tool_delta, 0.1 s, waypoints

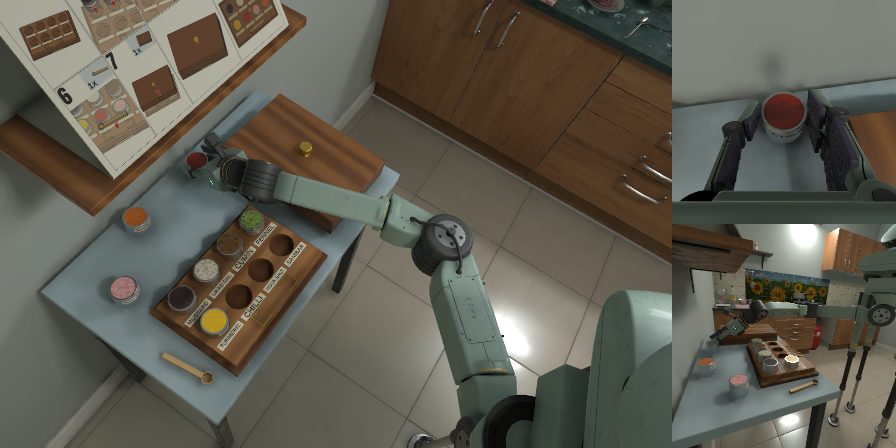R -183 961 685, -60 58 55, 68 0 74, 51. Base. Camera 1775, 11 86 49, 99 -13 0

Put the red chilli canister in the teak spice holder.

R541493454501500499491 B500500500
